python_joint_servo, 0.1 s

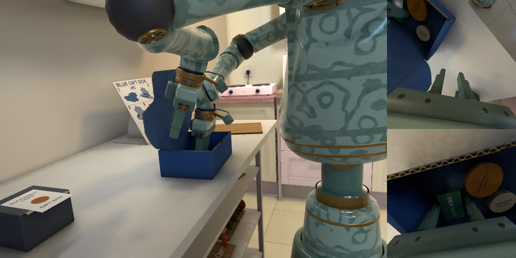R joints 78 20 -113 96 81 -74 106, 419 -73 878, 16 1 -99, -6 100 0, 57. L joints 80 49 -98 135 79 -101 150, 379 178 1017, 38 2 -92, -44 88 -17, 30. Torso joints 431. Base. Camera 33 823 1173, 41 -89 -21, -91 -40 -8
right.servo_j([1.358, 0.354, -1.981, 1.679, 1.407, -1.292, 1.843])
right.gripper.move(0.057)
left.servo_j([1.388, 0.853, -1.714, 2.351, 1.381, -1.765, 2.613])
left.gripper.move(0.030)
torso.move(0.431)
base.move(0.000, 0.000, 0.000)

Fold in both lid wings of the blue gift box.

right.servo_j([1.376, 0.394, -1.955, 1.721, 1.442, -1.276, 1.852])
left.servo_j([1.389, 0.852, -1.714, 2.352, 1.382, -1.767, 2.615])
